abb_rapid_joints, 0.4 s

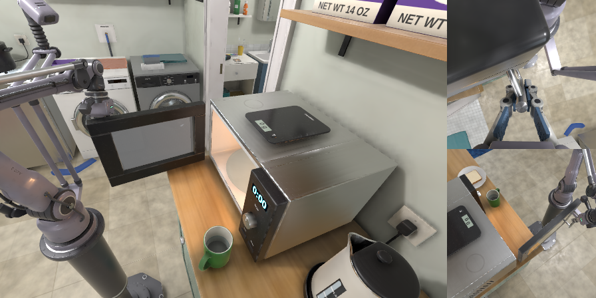R joints -60 -14 99 -4 108 168, 132 198 1074, -9 -30 -95, -95 31 0, 11. Camera 265 -473 1531, 34 70 -63, 92 -38 7
MoveAbsJ [-60.2,-14.0,98.7,-4.1,107.8,167.7], vmax, fine, tool0;
g_MoveTo 11.4;

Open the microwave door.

MoveAbsJ [-59.8,-14.0,98.7,-3.5,107.7,167.9], vmax, fine, tool0;
g_MoveTo 35.4;
